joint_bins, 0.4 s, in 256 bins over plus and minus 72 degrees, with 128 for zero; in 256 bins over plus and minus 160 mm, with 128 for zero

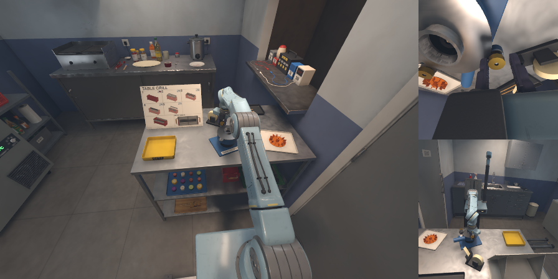R joints 0 67 2 38 -28 89 -163, 771 6 984, 0 0 -100, 66 75 0, 34. Torso joints 590. Base. Head -6 44. Camera 21 177 1581, 71 -7 -70, -10 -100 0

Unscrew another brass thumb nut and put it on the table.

126 125 124 135 134 122 160 119 128 128 128 128 128 128
